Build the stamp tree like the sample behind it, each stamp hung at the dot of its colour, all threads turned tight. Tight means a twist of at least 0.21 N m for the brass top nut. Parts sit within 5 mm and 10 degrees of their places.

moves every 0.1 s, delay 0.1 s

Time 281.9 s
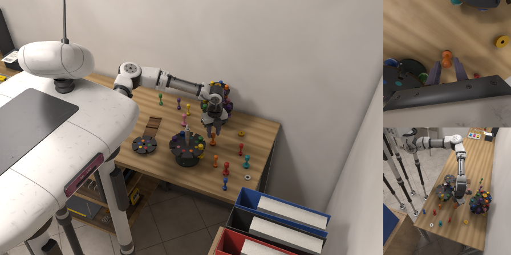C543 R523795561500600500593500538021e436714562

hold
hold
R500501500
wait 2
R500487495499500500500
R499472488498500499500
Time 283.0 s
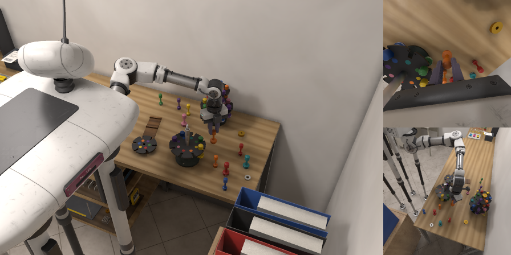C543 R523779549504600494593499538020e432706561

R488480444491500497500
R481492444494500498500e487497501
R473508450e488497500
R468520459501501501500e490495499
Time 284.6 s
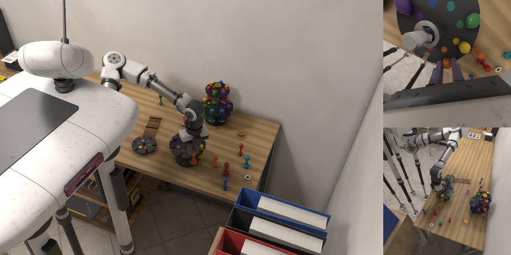C543 R500784523500600500593500538020e422702561

R500503502
R500503501
hold
hold
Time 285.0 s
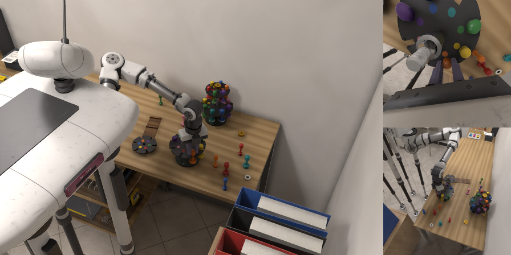C543 R500785524500600500593500538034e421702561

hold
hold
hold
R500489500
R501479499500501500500
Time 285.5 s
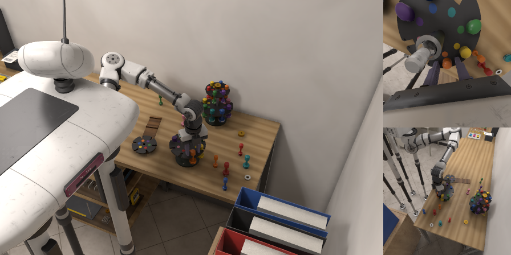C543 R500784524500600500593500538037e421702561

R510477496501506500500e507488496
R522483493501512500500e521493497
R539488489501522500500e540501497
R552493486500529500500e553507495
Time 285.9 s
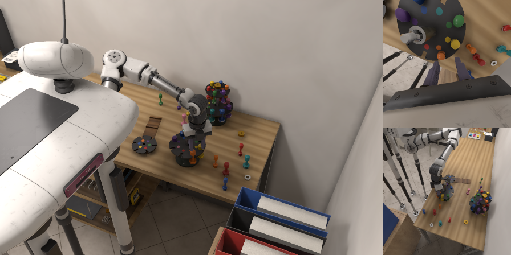C543 R509776522500600501598499521037e429699560

R557505486500533500500
R554517487500534500500
R546525491500532500500
R537526494500527500500e535522492
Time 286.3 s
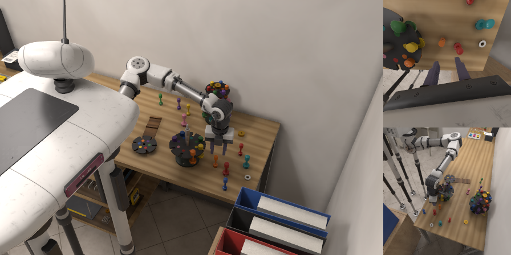C543 R531781516500600501597500474037e452708557

R521518497500516499500e520512494
hold
hold
hold
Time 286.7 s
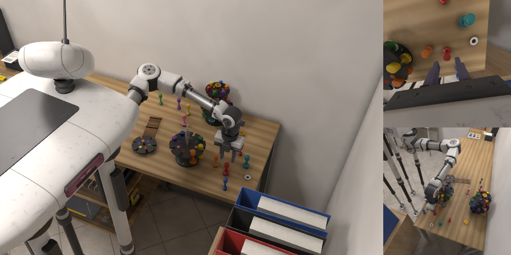C543 R536786516501600501592500461037e456711555

hold
hold
R500511500
R500521500
R500524500
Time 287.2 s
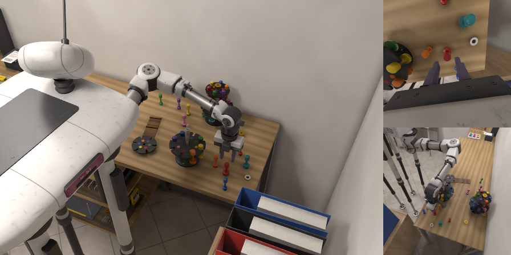C543 R536788516501600501592499461037e457713555

R501519500500500500473
R500512500
R500506500
hold
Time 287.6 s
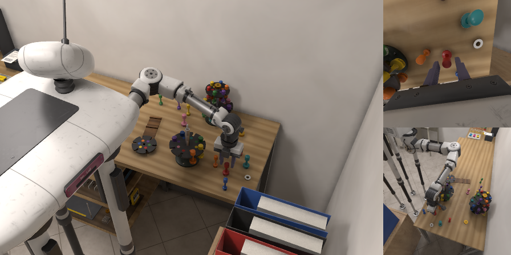C543 R536795516501600501592500461027e458716556

hold
hold
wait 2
R494488498499500501500e495491501
R485475494498500501500e488484503
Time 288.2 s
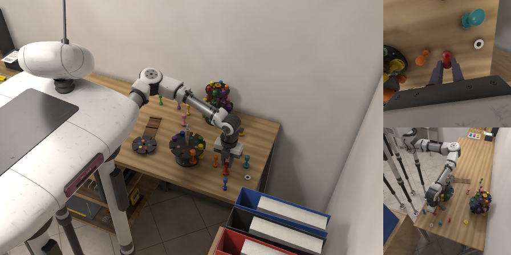C543 R536795516501600500592500461020e457715556

R468471489496500501500e475481507
R452475486496500502500e463485511
R440484490e454488512
R435490496e446488511
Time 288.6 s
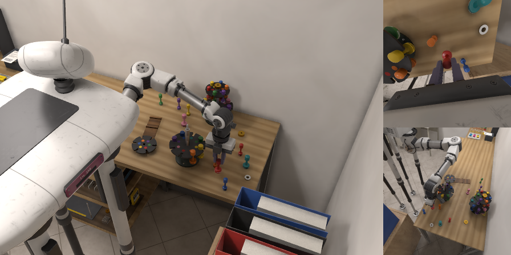C543 R521784511499600496592499461020e443708560

R433495502501499500500e440488508
R435497507e436491505
R443501513502500499500e438493501
R454503517503501499500
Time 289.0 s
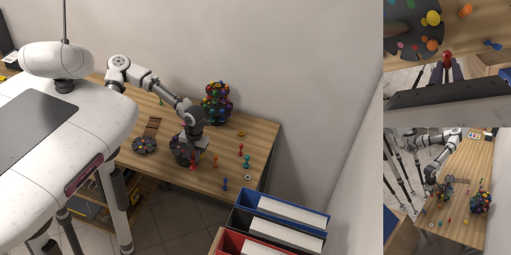C543 R494782512500600497592499462020e417704562

R473503513503501500500
hold
R499501501
hold
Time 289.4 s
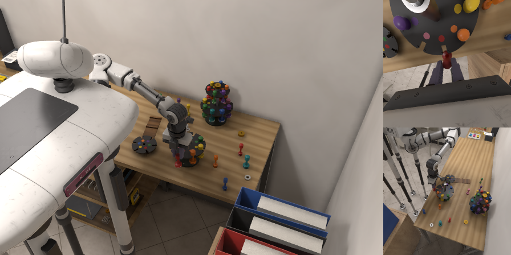C543 R485783517500600501592500461020e409704561

R500500501
R503501507
R507502514
R508502517
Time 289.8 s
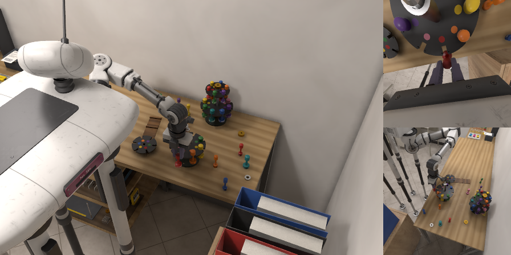C543 R486784518500600501592500461020e409705561

R507502516
R504503511
R502504505500500499517
R501503501
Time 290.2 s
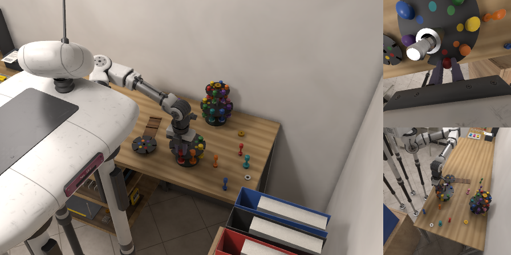C543 R488785524500600500592500461020e408706562

R500502500
hold
hold
hold
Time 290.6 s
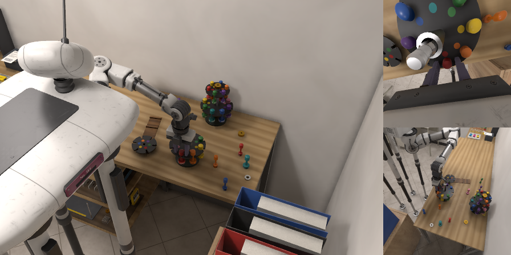C543 R488785524501600500592499461037e408707562

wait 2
R500490500e500492497
R502479500e501486495
R512474498502499500500
R525476497503499499500
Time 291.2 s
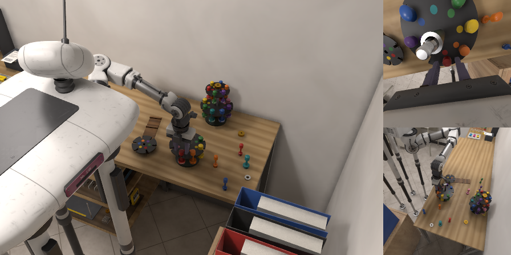C543 R489780524501600501592499461037e409702561

R544482496503499499500
R559488497e558496499
R566499499498499501500e563506498
R566509502495500502500e561517496
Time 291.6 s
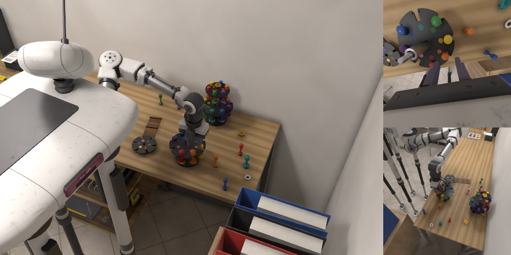C543 R508773523502600504593500462037e431701560

R565517504493500502500e558525494
R565520505492501502500e557527490
R565519504493501502500
R565517504495501502500
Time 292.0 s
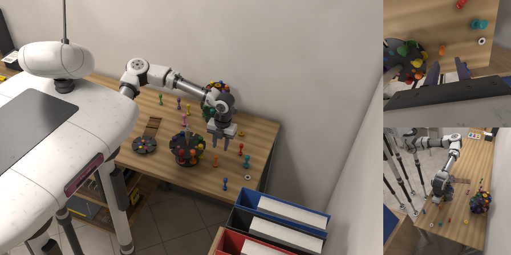C543 R535780524498600493592500462037e455711556

R559515504496501501500
R549513504497500501500e543516476
R528509503
R511504501
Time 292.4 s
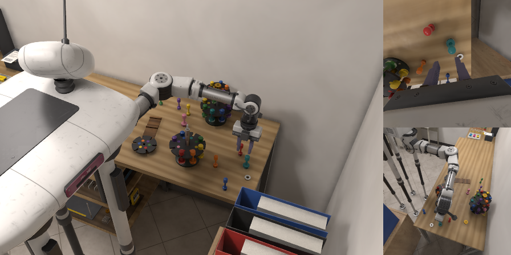C543 R556785526495599488592500461037e471718548

hold
hold
hold
hold
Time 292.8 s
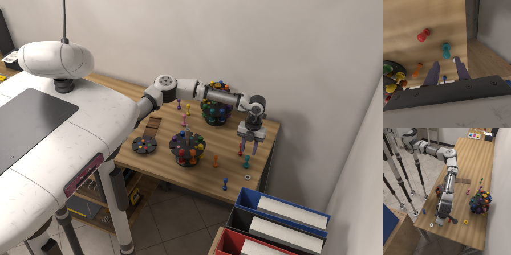C543 R559786526495599488592500462037e473719547

R500511501
R500521501499501500500
R500525501
R500519500500500500473
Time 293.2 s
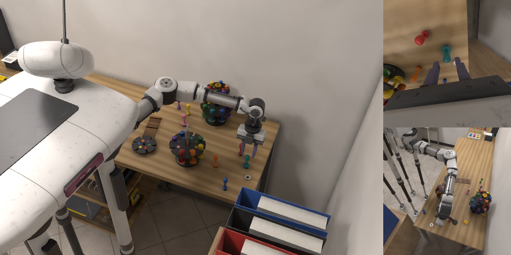C543 R559792526495599487592500461037e473723547

R499512500
R499506500
hold
hold
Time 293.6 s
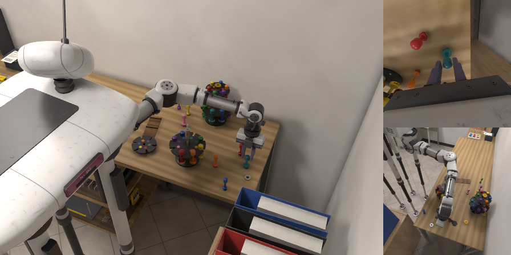C543 R558796526495599488592500461021e473725547

R500500500
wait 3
R495488502
R487476506499500500500e485484509
R471471516498500500500e470481518
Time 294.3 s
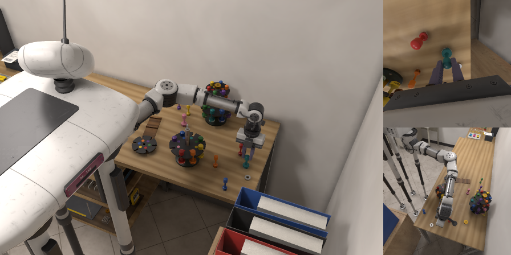C543 R557792527495599488592500461020e471722549

R457475524497500501500e459484523
R449483532499500501500e449488525
R448489537e446490522
R448495540502501500500e447491518
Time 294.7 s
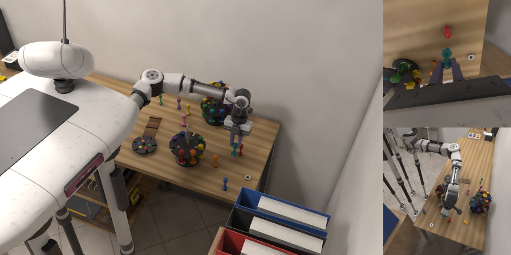C543 R540784537495599486592499461020e451716558

R449498541503500499500e447491514
R448499540503500499500
R447499537
R449501528499500501500e451498504
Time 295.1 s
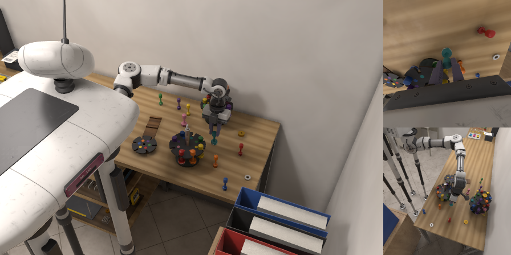C543 R518782554496599490592499461020e428714563

R456504518498500502500
R473503509
hold
hold
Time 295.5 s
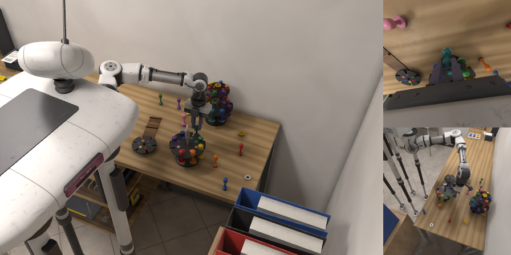C543 R503783560495599488592500461020e417714564

hold
R498501493
R495502486
R493503482
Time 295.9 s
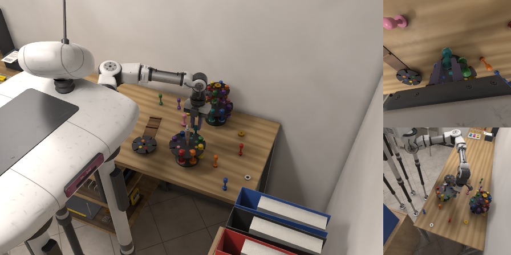C543 R503783559495599488592500461020e417713564

R493503484499499500500
R495503489
R498503495500500500517
R500503498
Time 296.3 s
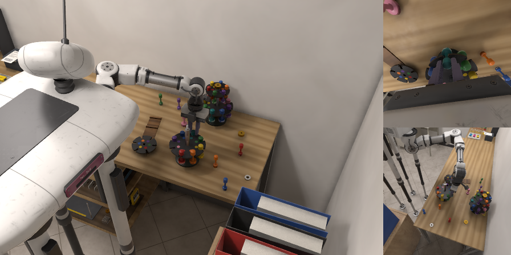C543 R500785553495599487592500462020e414714564

R500503499
hold
hold
hold
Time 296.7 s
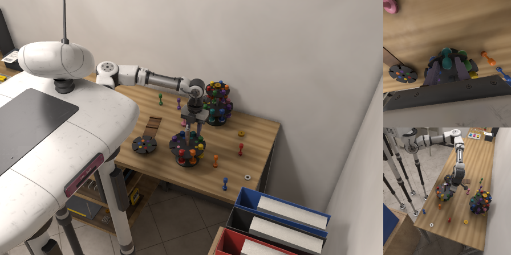C543 R500786553495599488592500461037e414714564

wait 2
R500489500e498492499
R500479502e498487498
R497478513501504500500e496489498
R494486526501509499500e494494498
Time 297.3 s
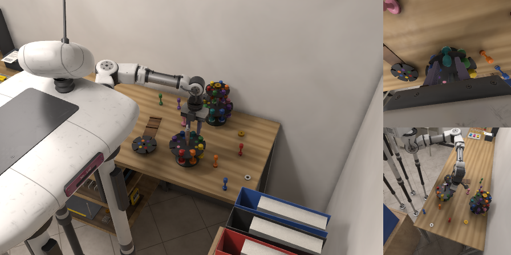C543 R500780553495599488592500461037e413711563

R491492544503515498500
R487497558504520498500
R484505564505523497500e487508500
R483513563505523496500e488513501
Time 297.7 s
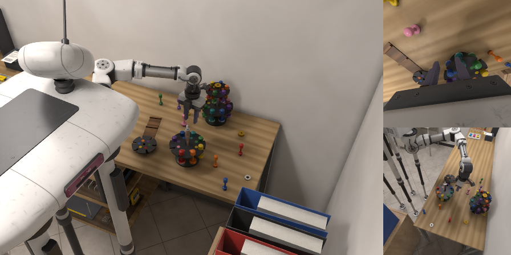C543 R496777573495600493580500440037e409712563

R484520554505520496500e488515501
R487522543504517496500e488515500
R492516524503510497500
R497507509501504499500
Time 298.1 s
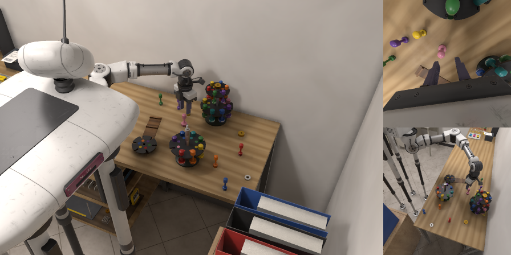C543 R489785593500600500561500421037e405718563

hold
hold
R500500500
hold
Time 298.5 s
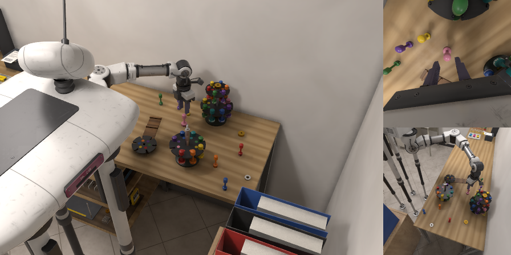C543 R489786594500600500560500420037e405718563

R500505500
R500516500501500500500
R501523500
R501522500
R500515499500500500473
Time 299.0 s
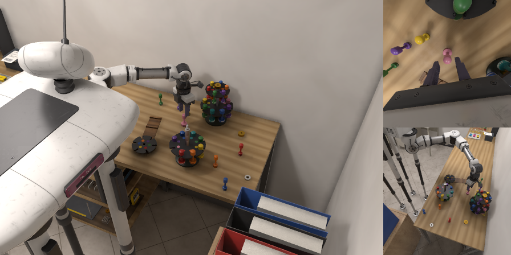C543 R489792594500600501560500420037e405722564

R500508500
R500503500
hold
hold
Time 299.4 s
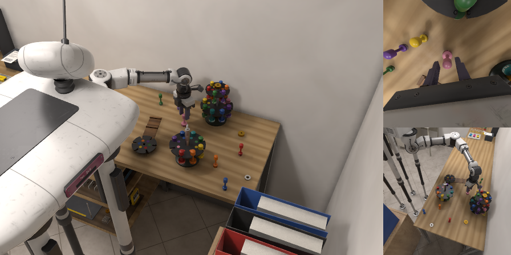C543 R489796594500600501560501420037e405724564

hold
R500500500
hold
hold
R496490493e493490498
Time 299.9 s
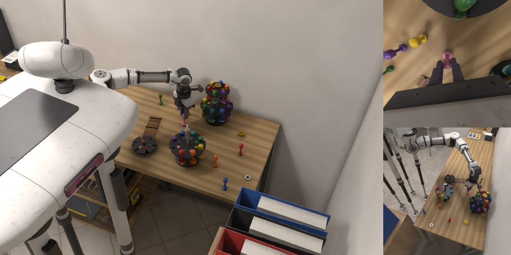C543 R489796594500600501560500420021e405724564

R491481482499502500500e485484496
R482478465499504501500e477483494
R474482450498506502500e468486491
R469486442498507502500e464485488
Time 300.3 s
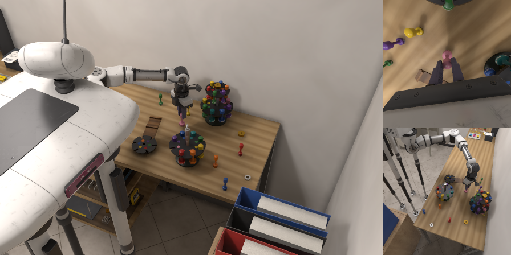C543 R484789584500600500557500418021e396717561

R468488439498507502500e467487487
R469490438499507502500e467487486
R471491437499508501500e471489486
R479493436499508501500e482490490
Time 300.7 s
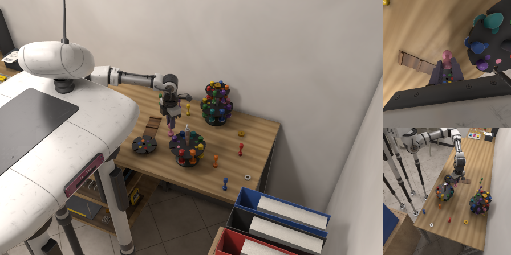C543 R472784559498600500548501413021e383712555

R490496436499508500500e496493496
R505500442500507498500e511497504
R514503452501505497500e521502510
R513503472e518502509
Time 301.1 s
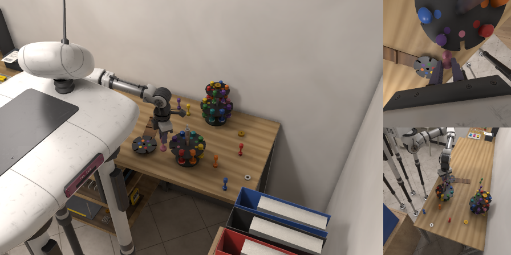C543 R470783534499600500539500408021e385710556

R505502489500501499500
R501500499
hold
hold
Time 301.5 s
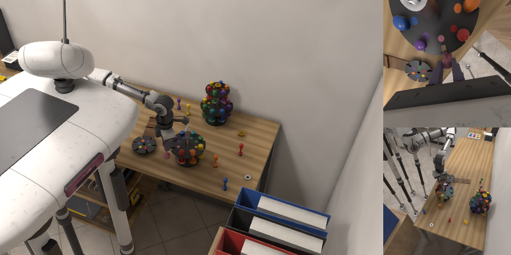C543 R472783530501600501538500407021e387710557

hold
R507501504
R514502507
R518503508
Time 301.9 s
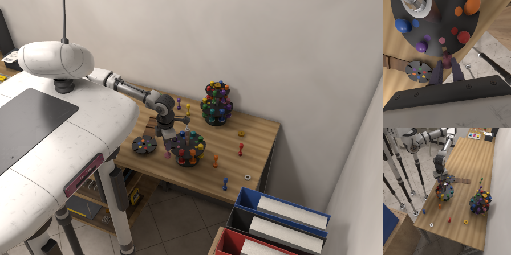C543 R475784531501600501538500407021e390711558

R517503506
R511503504
R505503502500500500517
R502503501
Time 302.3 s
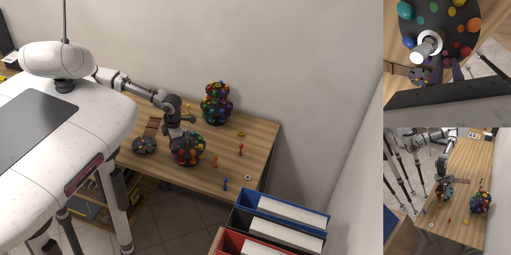C543 R480785533500600501538500407021e395712560

hold
R500501500
hold
hold
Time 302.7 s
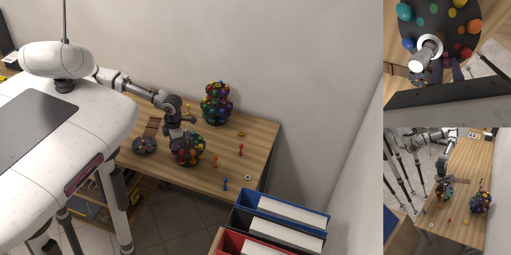C543 R480786533501600501538500407021e395712560

hold
hold
hold
R500489500
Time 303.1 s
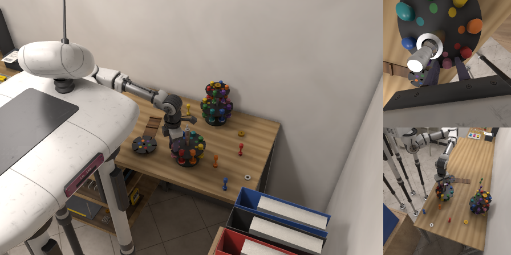C543 R480786533501600501538500407038e395712560

R499479501500502500500
R492476504500510500500
R484479507500519500540e477493491
R476487510500530500540e469499488
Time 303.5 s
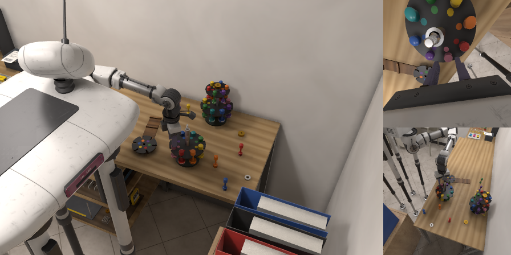C543 R477777534501600501525500403038e390709558

R471496513500537500540e464507486
R468508514500540501540e463516486
R468517514500541501540e464519485
R470524513500541501540e467521485
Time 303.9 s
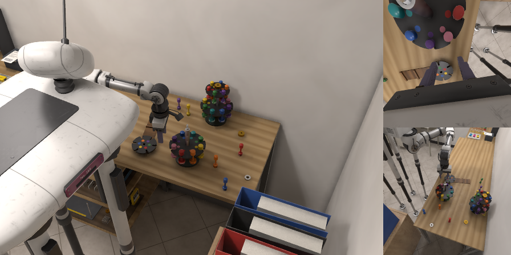C543 R464779540500600500471500404064e375714552

R471528512500541500540e470519483
R474528511500541500529e473516483
R476528510500541500500e475513483
R477527510500540500500e480511484
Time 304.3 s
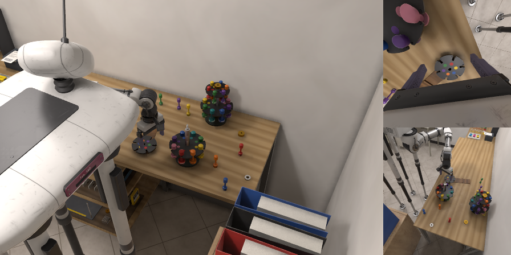C543 R453791544500600500423500436108e363722545

R478525509500537500500
R486516506500523500500
R495506502500509500500
hold
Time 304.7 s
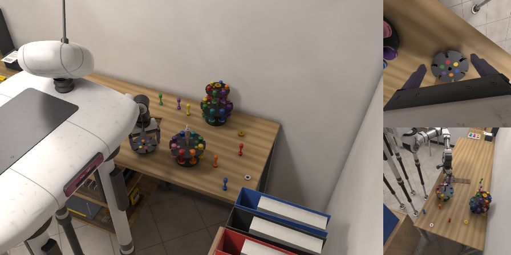C543 R447797547500600500406500467108e358724540

hold
R500511500
R500522500
R501524500
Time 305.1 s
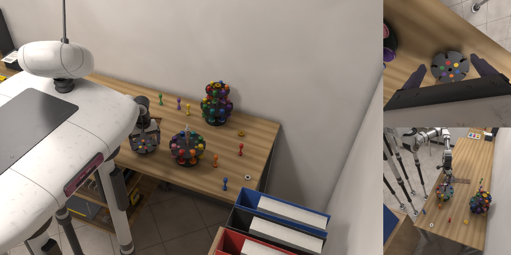C543 R447802547500600500406500467108e358727541

R501518500500500500473
R500511500
R500506500
hold
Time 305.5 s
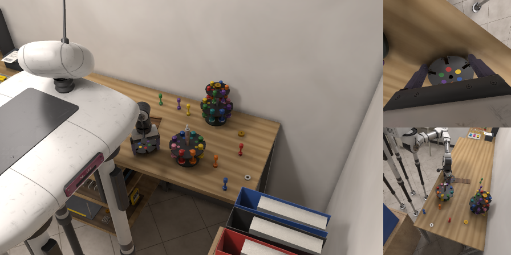C543 R447807547500600500406500467092e359730541

hold
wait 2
R504485499501496500500
R510468499502491500500
R520454498502483501500e519476515
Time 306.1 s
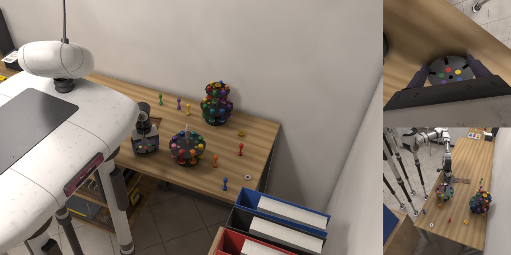C543 R448803547500600501407501463091e360727542

R529448497503475502500
R535446497503470503500
R537446497503468503500e547468525
R538446496503468503500e549461520
